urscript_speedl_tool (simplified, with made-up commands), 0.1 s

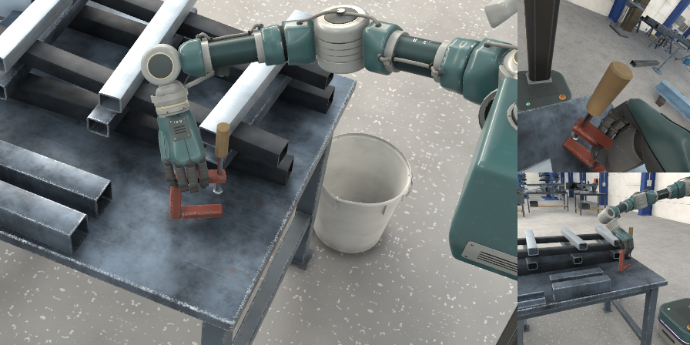R -16 1136 1045, 16 99 4, 27 0 -96, 17, tips 18 30 124, 21 63 125, 3 62 125, -12 60 121, -27 60 110. Camera 1923, 6 73 68, 100 -9 0

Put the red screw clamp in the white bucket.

speedl(in_tool([0.172, 0.100, -0.144, -0.14, 0.26, 0.48]), a=5)
rq_move(249)
set_thumb([0.000, 0.000, 0.000])
set_index([0.000, 0.000, 0.000])
set_middle([0.000, 0.000, 0.000])
set_ring([0.000, 0.000, 0.000])
set_little([0.000, 0.000, 0.000])
